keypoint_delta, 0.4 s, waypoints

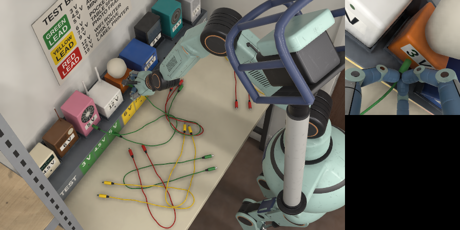R -244 1431 1039, -53 73 42, 42 -21 88, 3, tips 0 -13 133, 8 3 132, -5 4 134. Base. Camera 1541, -6 84 53, 100 7 0

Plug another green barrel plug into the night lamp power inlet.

R501500499496502491503499507t500497499i506505500m492504497 B500500500
